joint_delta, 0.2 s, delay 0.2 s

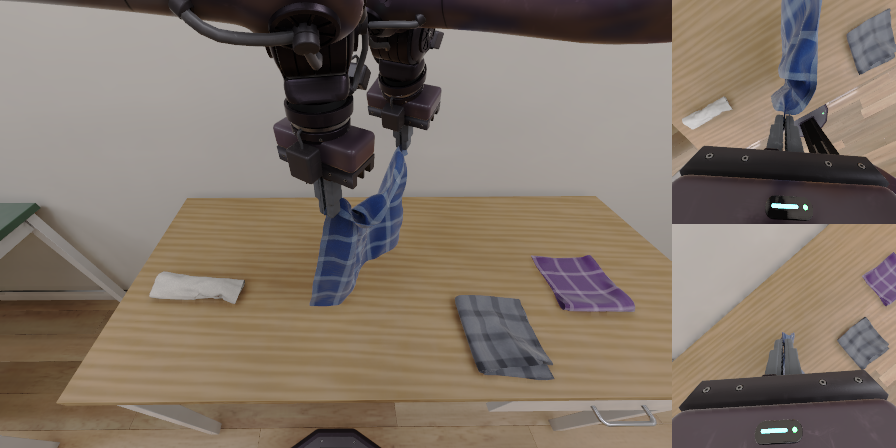R joints 136 8 -124 71 -84 26 -2, 610 -136 1201, 34 -25 -91, -59 -81 0, 2. L joints 149 15 -111 102 -69 51 -38, 412 8 1203, 6 -6 -100, -58 -81 1, 3. Torso joints 730. Base. Head 0 45. Camera 137 0 1444, 70 0 -71, 0 -100 0

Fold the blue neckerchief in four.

R500500500499500500500501 L500500500500500500500501 B500500500 E500500
